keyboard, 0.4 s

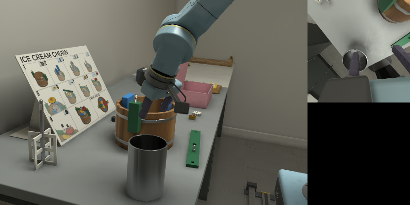R -5 223 666, -29 93 24, 63 0 78, 72. Base. Camera 407, 2 28 96, 100 -7 0

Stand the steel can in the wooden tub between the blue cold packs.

> a19 f20 s67 e6
